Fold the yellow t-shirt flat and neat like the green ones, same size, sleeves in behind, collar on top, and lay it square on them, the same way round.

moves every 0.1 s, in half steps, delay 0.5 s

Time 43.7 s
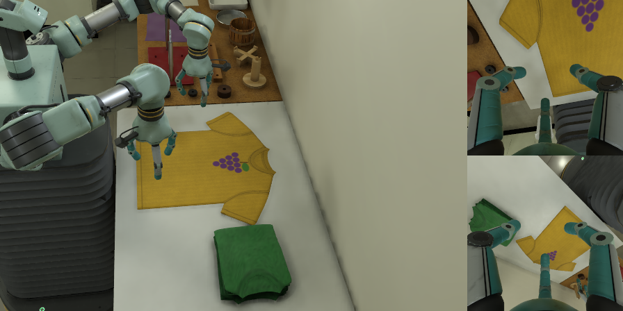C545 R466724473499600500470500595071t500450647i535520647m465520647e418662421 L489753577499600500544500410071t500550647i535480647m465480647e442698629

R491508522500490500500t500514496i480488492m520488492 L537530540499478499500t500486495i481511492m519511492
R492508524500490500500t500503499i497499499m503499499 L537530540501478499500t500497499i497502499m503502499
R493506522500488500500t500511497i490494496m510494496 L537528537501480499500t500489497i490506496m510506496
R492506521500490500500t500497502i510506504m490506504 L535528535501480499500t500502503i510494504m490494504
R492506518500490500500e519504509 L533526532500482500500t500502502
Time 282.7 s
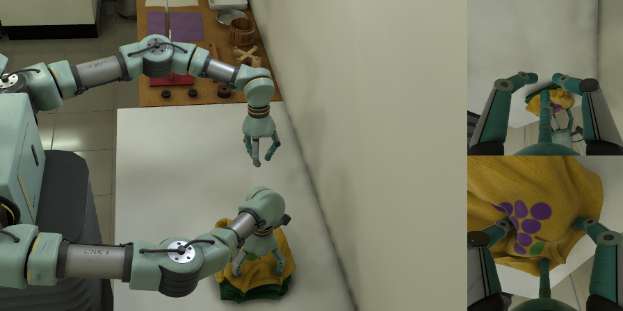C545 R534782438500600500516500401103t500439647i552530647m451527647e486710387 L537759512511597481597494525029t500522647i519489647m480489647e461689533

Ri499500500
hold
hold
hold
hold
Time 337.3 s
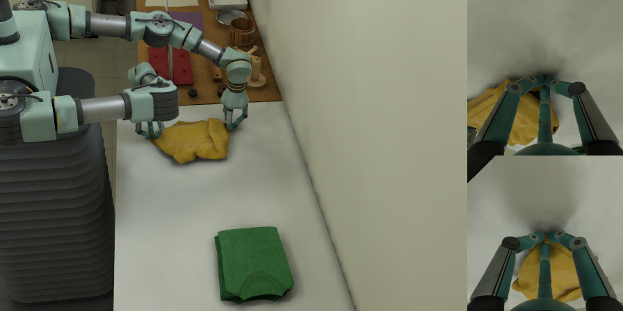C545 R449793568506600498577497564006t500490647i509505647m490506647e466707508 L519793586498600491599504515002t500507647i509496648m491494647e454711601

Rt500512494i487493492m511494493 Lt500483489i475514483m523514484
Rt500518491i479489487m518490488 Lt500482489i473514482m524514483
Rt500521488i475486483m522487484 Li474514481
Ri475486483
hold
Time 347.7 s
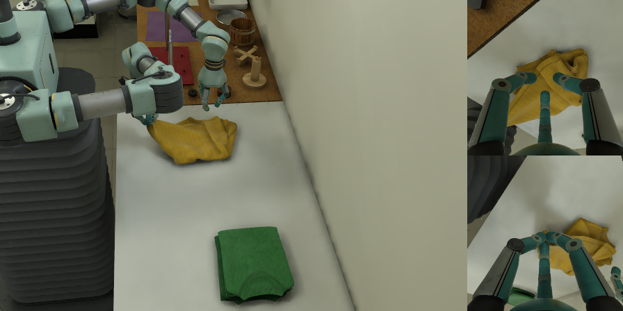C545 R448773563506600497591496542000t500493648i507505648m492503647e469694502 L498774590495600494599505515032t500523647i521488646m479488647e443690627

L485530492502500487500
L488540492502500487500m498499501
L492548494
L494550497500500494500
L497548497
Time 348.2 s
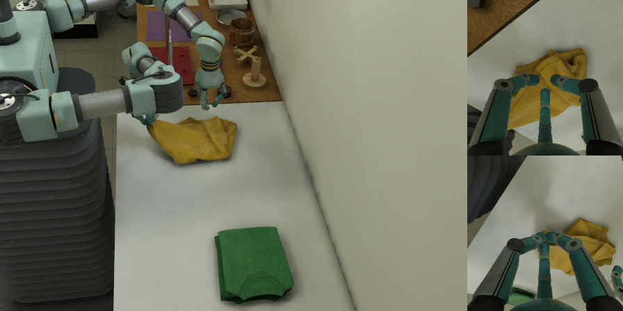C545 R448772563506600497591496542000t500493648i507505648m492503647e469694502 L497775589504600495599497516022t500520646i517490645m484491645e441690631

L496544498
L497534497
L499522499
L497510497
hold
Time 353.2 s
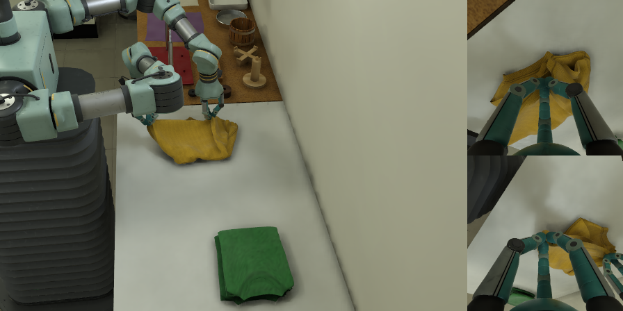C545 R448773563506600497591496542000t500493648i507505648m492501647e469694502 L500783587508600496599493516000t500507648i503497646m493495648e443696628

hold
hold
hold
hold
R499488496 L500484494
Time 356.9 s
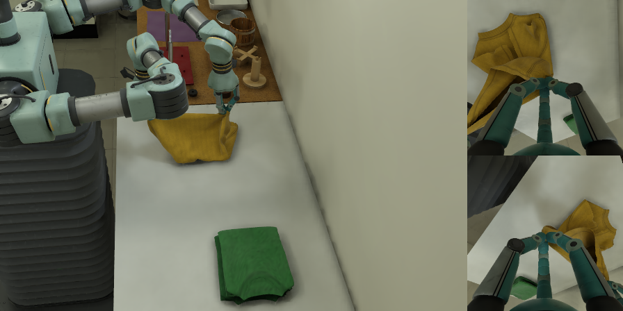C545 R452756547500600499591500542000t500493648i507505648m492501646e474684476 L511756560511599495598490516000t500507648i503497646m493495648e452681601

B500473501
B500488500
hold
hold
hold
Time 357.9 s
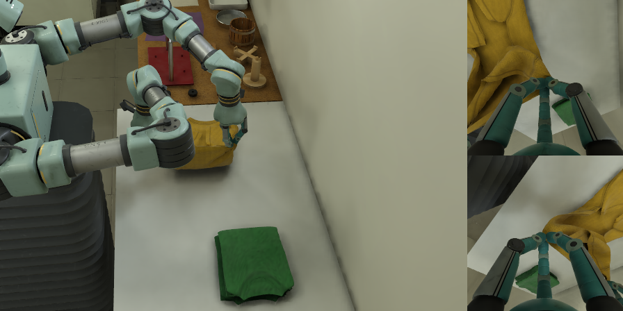C545 R457756513500600500591500542000t500493648i507505648m492501646e479684447 L516756527511599496598490516000t500507648i503497646m493495648e456681572

hold
hold
hold
hold
R499502487 L499502487
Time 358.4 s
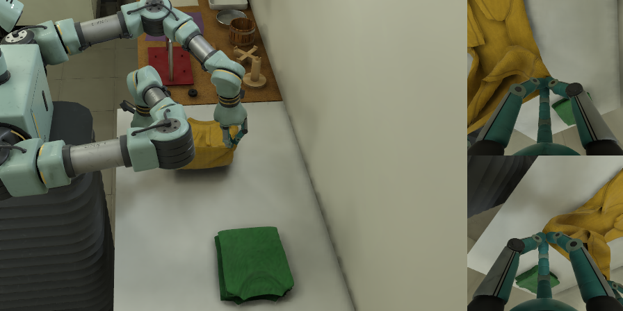C545 R457755512500600500591500542000t500493648i507505648m492501646e479684447 L516756525511599496598490516000t500507648i503497646m493495648e457681571

R502510476503500500500 L502508476
R504516466504500502500 L504514463501500499500
R506520459506500500500 L507518458
R506524456506500500500 L506522454
R506528454506500500500 L506524454501500499500
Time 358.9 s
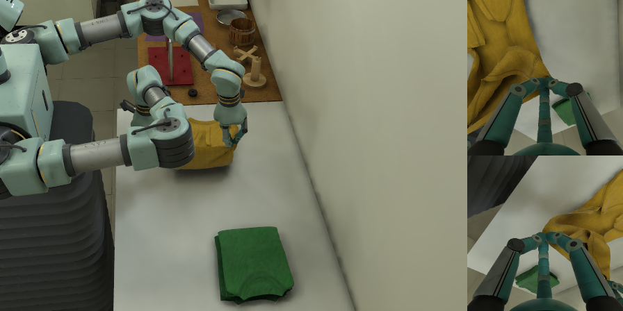C545 R457755512500600500591500542000t500493648i507505648m492501646e479684447 L516756526511599496598490516000t500507648i503497646m493495648e457681571

R505530455506502500500 L506528454
R506534456506500500500 L508532452503500497500
R506538456507500502500 L506538454
R507542458507500502500 L506540454503500497500
R506546459507502502500 L506544459
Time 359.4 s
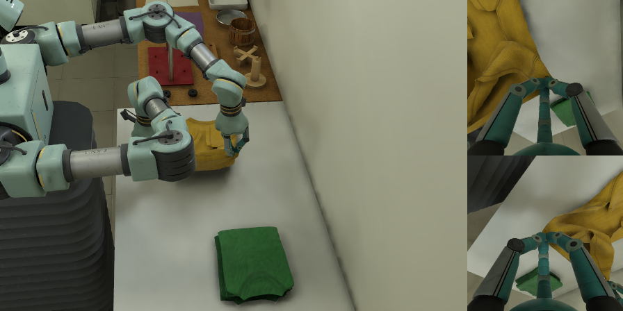C545 R459760505500600504591499542000t500493648i507505648m492501646e480688436 L518761518511599497598489516000t500507648i503497646m493495648e460685563

R504548463506502500500 L506544459501500499500
R503550468506500500500 L504548466501500499500
R503548470506500500500 L503548468503500497500
R503548473506500500500 L503548473
R504548478506500500500 L501548475m523515483
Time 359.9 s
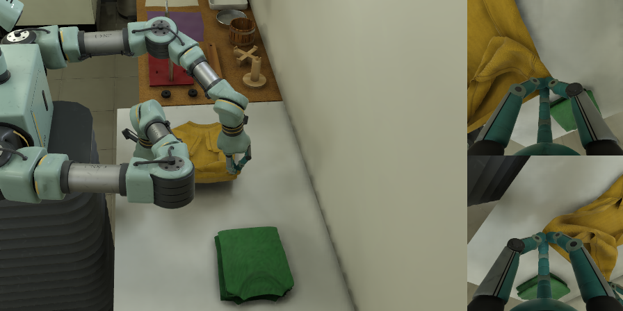C545 R461769495499600509591497541000t500493648i507505648m492501646e480696423 L520769507512599499598488516000t500507648i503497646m493495648e463691552

R502548482506500500500 L501546480501502499500
R502544485506500500500 L499542482501502499500
R499538487506500500500 L499538487
R499532490 L498532489501500499500
R499520496 L497520494
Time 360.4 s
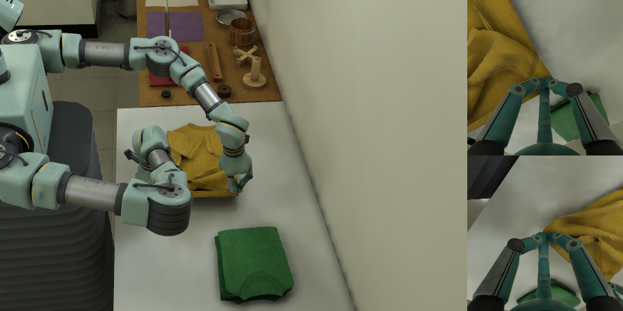C545 R462780488498599513591496541000t500493648i507505648m492501646e479704414 L522781499513599501598487516000t500507648i503497646m493495648e464700543

R499508499
L497498503
hold
hold
hold
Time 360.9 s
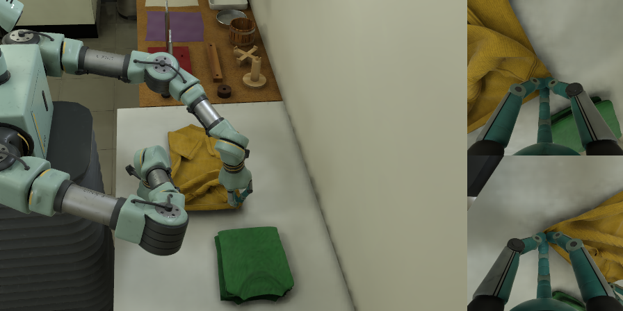C545 R463790485498598517591495541000t500493648i507505648m492501646e477711409 L523790496513599502598486515000t500507648i503497646m493495648e463707536

hold
R497498503 L497498503
R497498506 L497498506
hold
L496496504
hold
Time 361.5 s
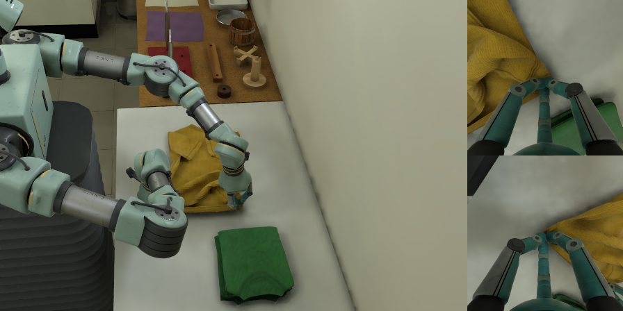C545 R463791485498598517591495541000t500493648i507505648m492501646e477711409 L523791496514599502598486514000t500507648i503497646m493495648e463707536

hold
hold
Lt500484490i484510487m520513485
L499496501t500498496i498502495m506505493
Lt500514499i514493500m490495498
L499494501t500519499i519490501m484492499
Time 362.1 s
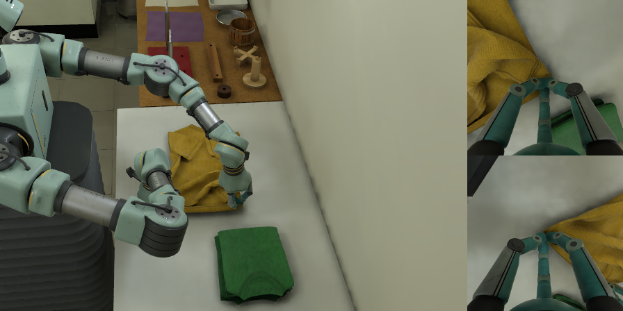C545 R463791485498598517591495541000t500493648i507505648m492501646e477711410 L523791496514599502598486514000t500507648i503497646m493495648e463707537

Lt500519500m483491501
L499494501t500510500m489495501
Lt500503500m496498500
L497494500
hold
L499492501
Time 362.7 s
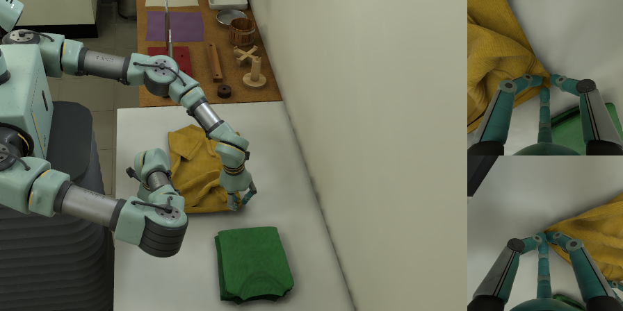C545 R463791485498598517591495541000t500493648i507505648m492501646e477711410 L523790496514599502598486514030t500524646i519489646m481489646e463707537

L497488503500498500500
L497482503497494500500
L494474503497492500500
L496470504494490500500
L494466503494490500500
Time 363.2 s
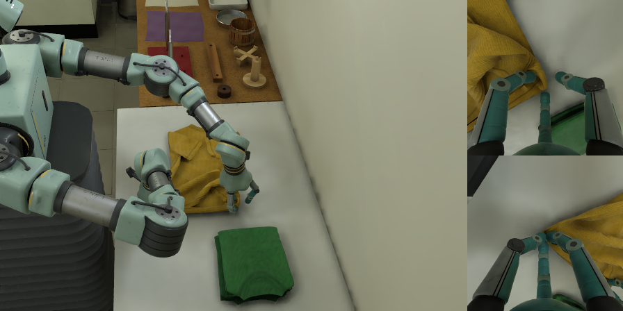C545 R463791485498598517591495541000t500493648i507505648m492501646e477711410 L523790496514599502598486514038t500528646i523487647m477487646e463707536

L493464504494490500500
L493464504496490498500
L496462504496490498500
L494466503494490500500
L496466504496490501500
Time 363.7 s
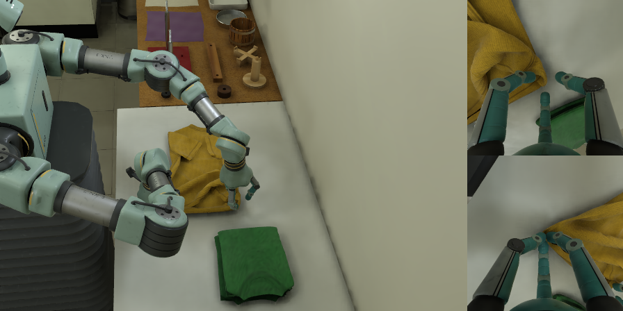C545 R463791485498598517591495541000t500493648i507505648m492501646e477711410 L523785496514599500597487521038t500527646i523487647m477487646e464703539

L496470504497490500500
L496476501497494500500
L496484501497496500500
hold
hold
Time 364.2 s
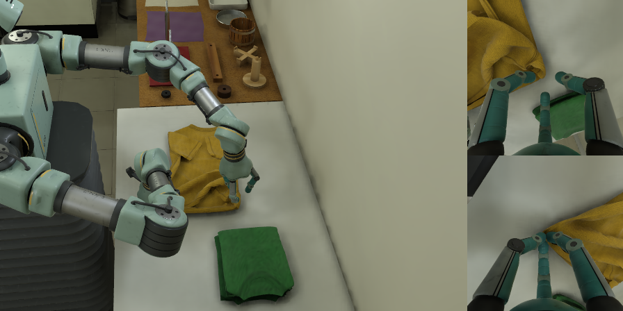C545 R463791485498598517591495541000t500493648i507505648m492501646e477711410 L523778496514599498595487529038t500527646i523487647m477487646e464698543

hold
L494512505503506500500t500497501i496502500m503501501
L490526509506512500500t500496501i495503500m504502501
L487536512508518500500t500495500m504502500
L485534514510522502500t500497499i496502499m504502499
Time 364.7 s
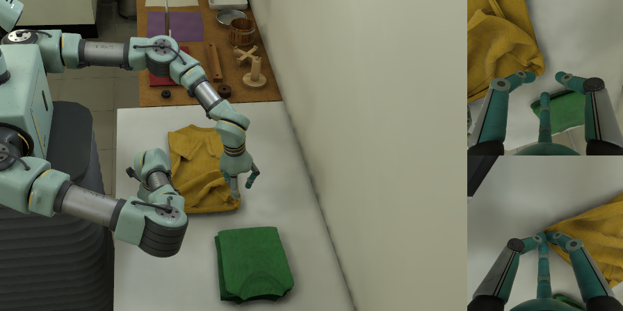C545 R463791485498598517591495541000t500493648i507505648m492501646e477711410 L523775496514599497594488532038t500527646i523487647m477487646e464696544

L484532515513526502500t500492497i490505496m510506496
L482530516513526502500t500498500i500499500m501501500
L482526516513526502500t500500501i502499501
L484522515511526500500
L484520515511524500500
L485518514510522502500
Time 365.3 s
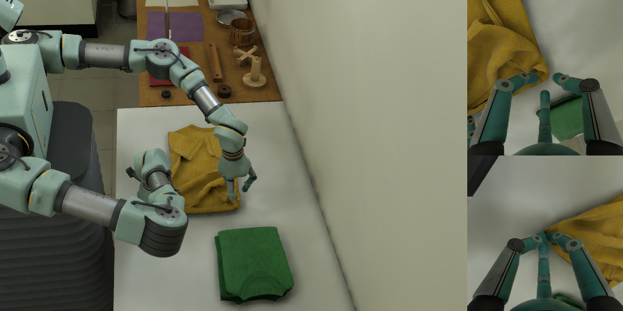C545 R463791485498598517591495541000t500493648i507505648m492501646e477711410 L521781499513599500597487520027t500522646i517490646m481489646e464700544

L488516511507514502500
L491512505504508502500
L494508503
L497506503500502500500
L499504501
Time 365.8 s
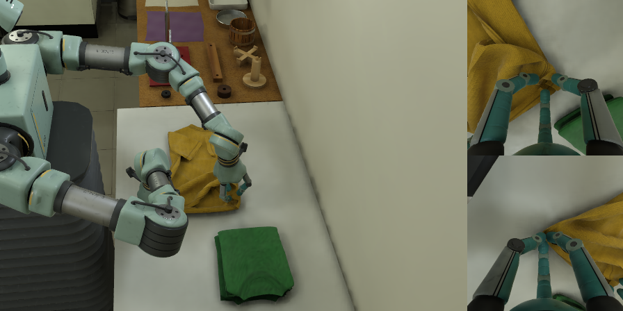C545 R463791485498598517591495541000t500493648i507505648m492501646e477711410 L518787502513599507599487499025t500521647i517490647m482490646e464701543

L499502501
hold
hold
hold
L497498503t500495500i496503500m504502500
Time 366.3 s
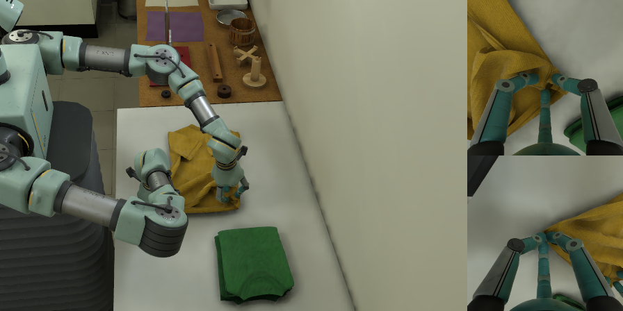C545 R463791485498598517591495541000t500493648i507505648m492501646e477711410 L517790503512599509599488493025t500521647i517490647m482490646e464703543

L497500503
L499502501t500494500i495503500m504502500
L499502501t500495500i495502500m504503500
Lt500495500i495502500m504503500
Lt500494500i495503500m505503500
Lt500494500i495503500m505503500
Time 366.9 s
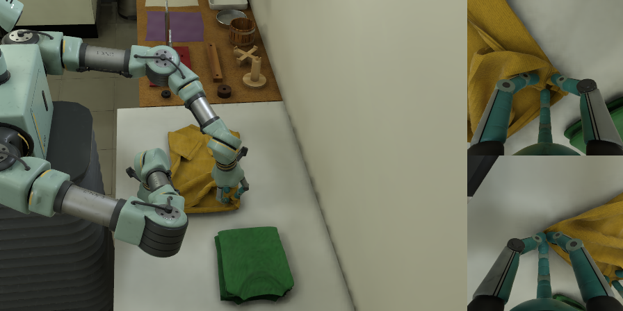C545 R463791485498598517591495541000t500493648i507505648m492501646e477711410 L517791503512599509599488493019t500517647i515492647m484491647e463703543

Lt500494500i495503500m505503500
Lt500494499i495503499m505503499
Lt500494499i494503499m506503499
Lt500494499i494504499m506503499
Li494504499m506503499
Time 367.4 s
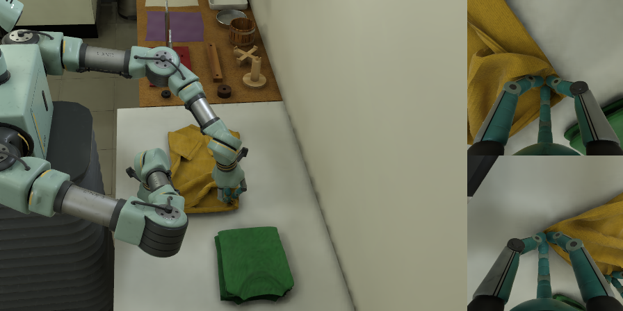C545 R463791485498598517591495541000t500493648i507505648m492501646e477711410 L517792503512599509599488493005t500509647i509495647m490494647e463704542

Lt500496499i495504498
Lt500489495i487508492m511507493
Lt500483490i479513485m519511486
Lt500479487i475515481m524514482
hold
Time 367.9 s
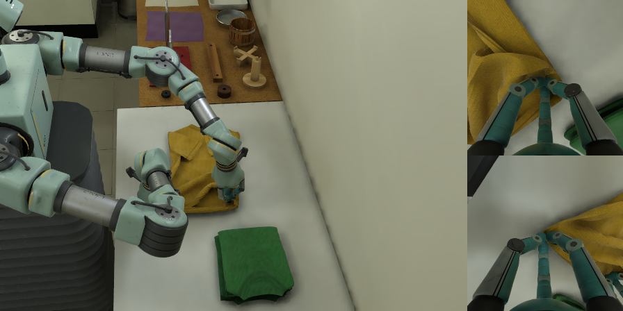C545 R463791485498598517591495541000t500493648i507505648m492501646e477711410 L517792503512599509599488493000t500506649i506495650m494496649e463704542

R497496500
R497494500 L499492501499498499500
R500492500 L501484499499496499500
R501490501 L503476497497494497500
R501488501 L505474493496492496500
R500486500497500500500 L507472493496492496500
R500486500 L509474492496492496500
R503486500 L513474491496490496500
R503486500 L515476489496490496500
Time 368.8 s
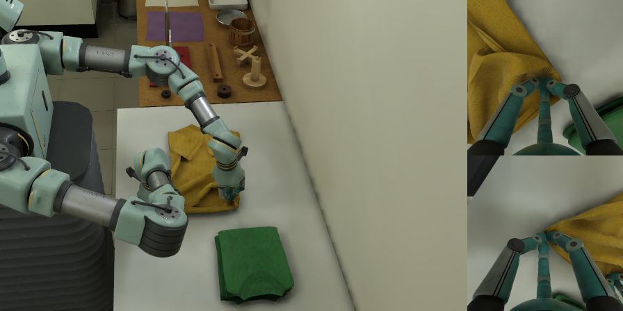C545 R463790485498598517591495541000t500493648i507505648m492501646e477711410 L518790503513599508599488495000t500504648i505495649m494496648e464703543

R503486500 L519478488496490496500
R503486500497500500500e500500500 L520480487496490496500
R503486500e500500500 L522484485495490494500
R501486501e501494501 L522486485495492494500t500500499i499503498m502502499
R500486500 L522490485496492496500
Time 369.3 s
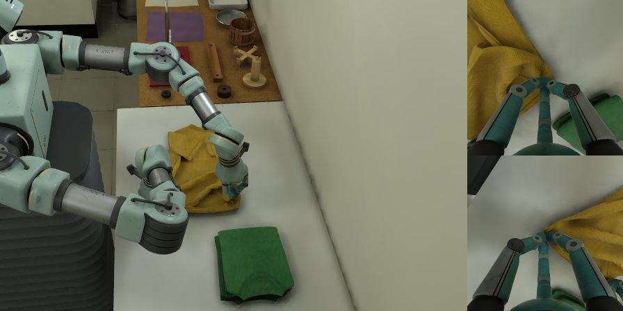C545 R464788485498599516591495541000t500493648i507505648m492501646e477708410 L521785501516599506599484503000t500504648i505495649m494496648e464700542

R501486501499500499500 L522492488496492496500t500499498i498502498
R500488500 L519494488t500498498i497502498
R500492500 L516496491497496497500t500497497i496502497m504502497
R499494501 L507496493t500496498i495503497m505503497
L501496499499498499500t500494497i494504496m506503496
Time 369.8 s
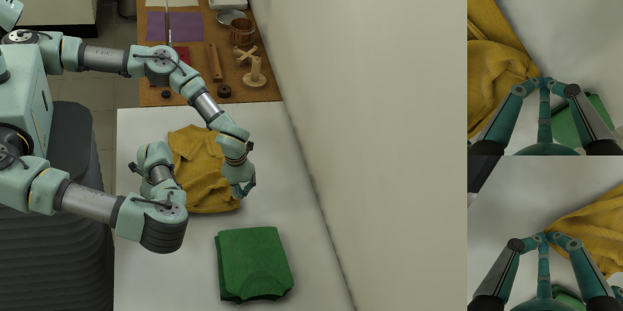C545 R465785485498599515591496541000t500493648i507505648m492501646e477707410 L527781497519598504598481511000t500507649i507496649m493496649e464701537

Li493504496m507504496
hold
hold
hold
hold
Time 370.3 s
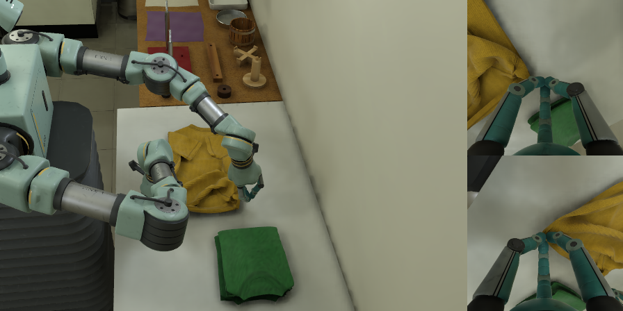C545 R465783484498599514591496541000t500493648i507505648m492501646e478705410 L531781495520598503597480514000t500507647i506496648m493496648e463703533

hold
L494496503m507503496
R496500501 L487496509
R496504501 L478494515499500499500
R494506500 L469494523
R494508500 L465496524497500500500
R493508498 L464502525496500501500
R493510498 L465506524494500500500t500495497
R493510498 L469510523
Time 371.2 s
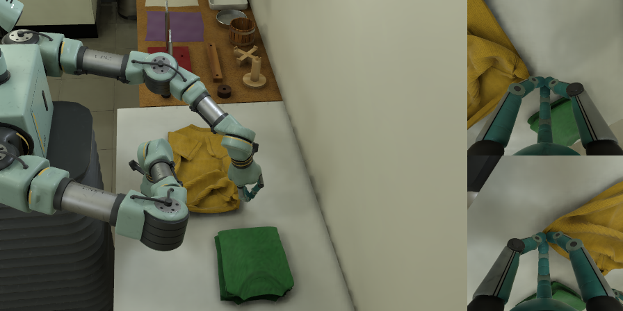C545 R465784484498599514591496541000t500493648i507505648m492501646e478706410 L530781495520598503597480514000t500507647i506496648m494496648e464701536

R493512498 L472514520496500498500
R493510498 L475520517m506503497
R493510498 L478526515497500500500i494504496
R493510498 L484528512497500500500t500496498
R494510500 L488530508496502501500
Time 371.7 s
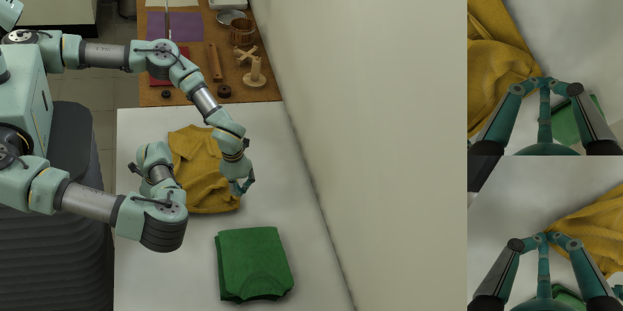C545 R464786484498599514591496541000t500493648i507505648m492501646e477708410 L523782500521598500597479515000t500507647i506496648m494496648e463699548

R494508500 L493528504
R494504500 L494526503497500500500t500489496i488507494m510505494
L500514500t500483492i481512488m518510488
R497500500 L502506496t500479489i475515483m524513483
L506498492
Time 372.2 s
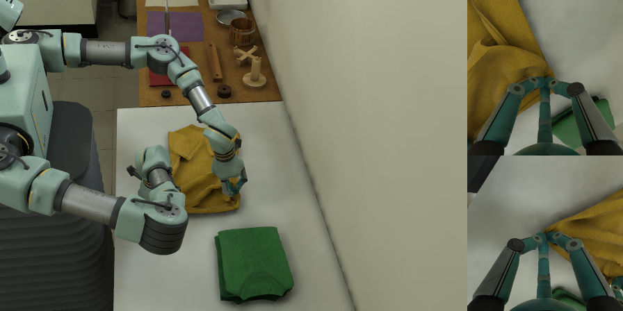C545 R463789484498599514591496541000t500493648i507505648m492501646e477710410 L519787504521598498597479515000t500507647i506496648m494496648e462702553

L509498489i476515482m523514483
L512498489500500497500t500480489
L510498488
L513498488i476516481
L513498488t500480488m524515483
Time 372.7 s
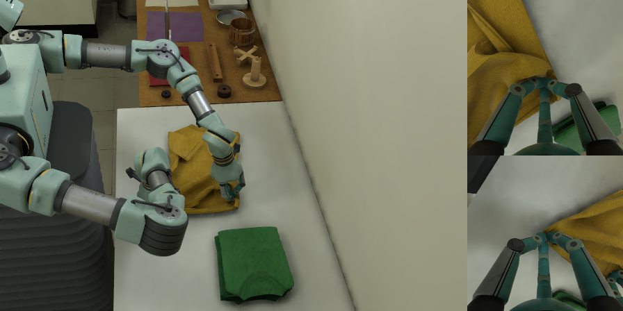C545 R463790484498599514591496541000t500493648i507505648m492501646e477710410 L519792503521598497597480515000t500505647i505495648m494496647e462705552

L515498486
L513498485
L513498485499500499500
L515498484500500497500
L518498487
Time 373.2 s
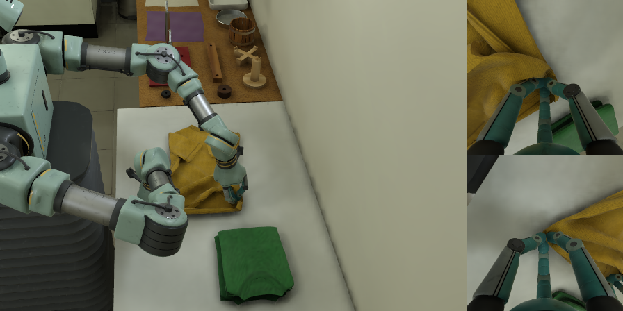C545 R463790483498599514591496541000t500493648i507505648m492501646e477710410 L522792501522597497596479515000t500504648i505495648m494495648e463707548

L516498485
L515498486
L513498485
L515498486500500497500
L513498488
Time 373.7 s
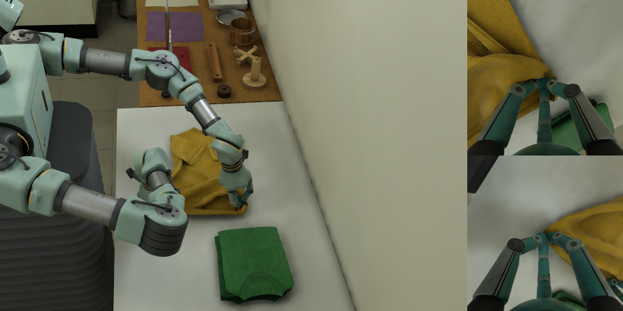C545 R463790483498599514591496541000t500493648i507506648m492501646e477710410 L526792497523597497596478516000t500504648i505495648m494496648e463708542

L513498488
L512498489
L512498489
L509500492500500497500
L506500492
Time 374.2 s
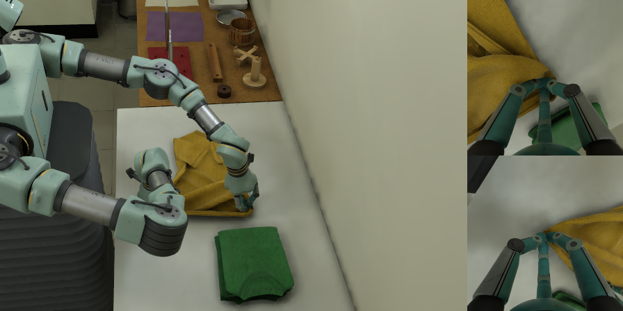C545 R463790483498599514591496541000t500493648i507506648m492501646e477710410 L530792494523597497596477515000t500504648i505495648m494495648e463711535

L505498493
hold
L500500500
hold
hold
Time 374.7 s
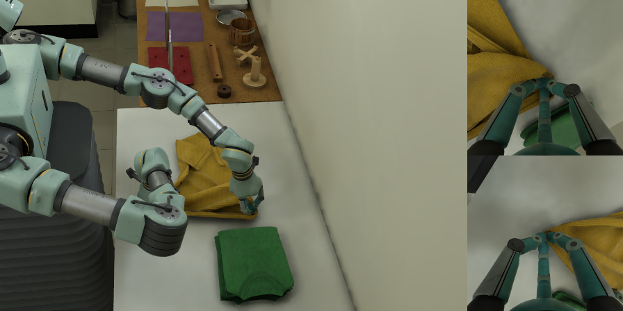C545 R463790483498599514591496541000t500494648i507506648m492501646e477710410 L534792491524597497596477515000t500504648i505495648m494495648e462713528

hold
hold
Ri477485483 Li476516481m523515482
Rt500510492i485490488m514496490 Lt500489492i484511488m515510488
Rt500495497i501499495m499504497 Lt500505497i501502495m499501495
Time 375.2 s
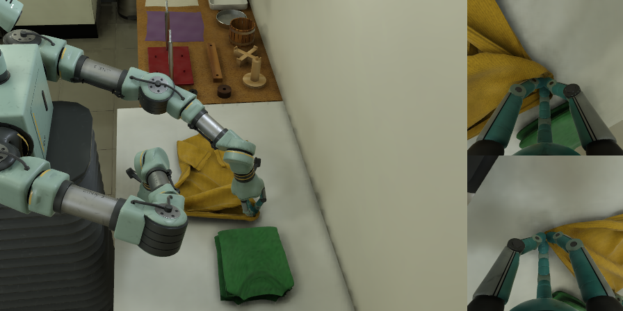C545 R463790483498599514591496541000t500494648i507506648m492501646e477710410 L535792490524597497596476515000t500504648i505495648m494495648e461714525

Rt500484499i512505498m488510500 Lt500517499i512495498m488494498
Rt500482501i514506500m486512502 Lt500516500i514493499m486493500
Ri513507501m487510502 L494496503i515492501m486492502
Rt500495500i506503501m494504501 Li512494501m489494501
Rm499500500 Li510495501m492495501
Rt500501500 Lm494497501
Ri499500500 Li506497502m499500501
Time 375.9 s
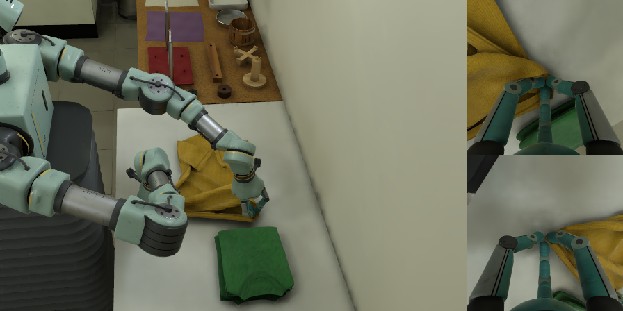C545 R463790483498599514591496541021t500480646i516509646m484509646e477710410 L535793490525597497596476515016t500518646i512493645m487492645e461714525

L494496503i504497502m503502500
L494488503m505502500
R499496501 L494478503i502498503m504502500
R499486501 L496470504
R496476501 L494468503i498501501
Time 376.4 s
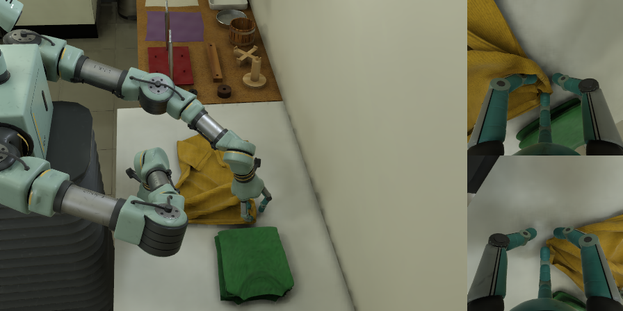C545 R463790483498599514591496541033t500476647i521512647m479512646e477710410 L535792490525597497596476515034t500522647i522488645m476486647e461714525

R496468501 L494468503i495503499
R496468501 L494468503
R500470503497504500500 L494470505499500501500
R500472506496506498500 L494474508
R501472510493510498500 L495474515498502504500
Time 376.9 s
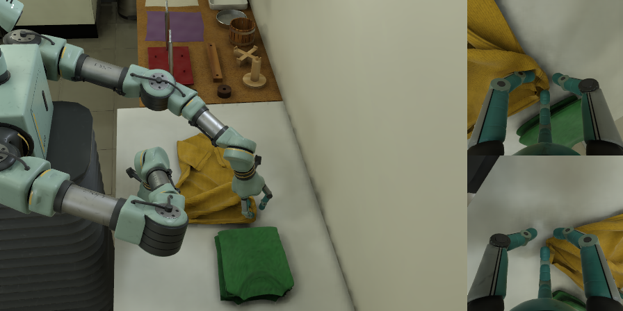C545 R463789483498599515591496541032t500476647i521512647m479512646e477709410 L535789490525597497596476515032t500522647i524486648m481489647e462711527

R499470514493510498500 L494474520497502506500
R503468521493512498500 L493472528497502506500
R506470527494514497500 L493472534497502506500
R508470536492516497500 L491472541498502507500
R512472543492516497500 L490474548497502508500
